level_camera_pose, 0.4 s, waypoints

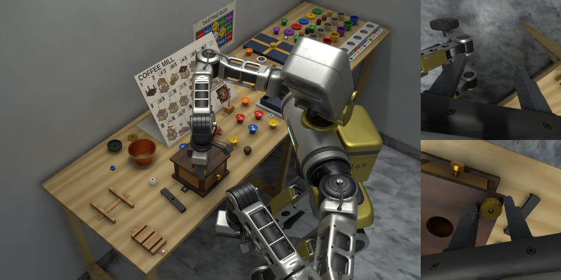R -26 1024 899, 0 100 0, -14 0 -99, 34. L 70 957 579, 0 100 0, -99 0 16, 63. Base. Camera 1140, 0 70 71, 100 0 0
R493756475500600500486500401034 L518739395500600500401500516063 B500500500

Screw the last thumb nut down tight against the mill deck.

R493756475500600500515500401000 L518739395500600500401500517063 B499500500
